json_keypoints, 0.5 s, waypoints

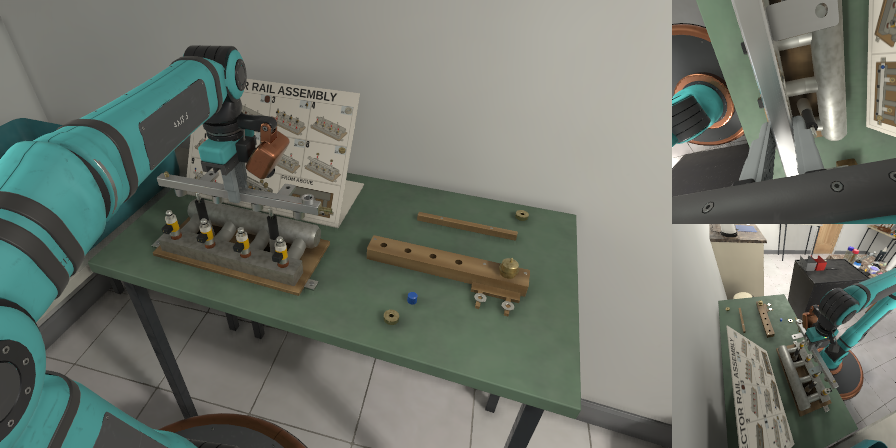R 347 256 185, 1 -1 -100, 85 52 0, 20. Camera 50 -420 671, 48 62 -62, 78 -63 -3
{"arm": {"points": [346.0, 256.6, 304.8, 329.8, 245.5, 184.8, 363.6, 266.0, 184.9]}}

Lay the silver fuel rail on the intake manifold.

{"arm": {"points": [316.6, 276.9, 279.4, 307.4, 271.9, 159.4, 324.8, 281.8, 159.3]}}
